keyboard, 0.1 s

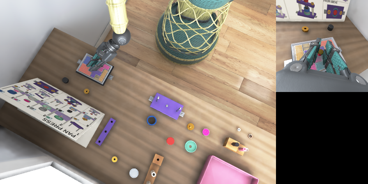R -232 1075 382, -68 59 -43, -54 -1 84, 17. Camera 1933, 0 98 22, 100 0 0

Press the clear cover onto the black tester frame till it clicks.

> f1 x8
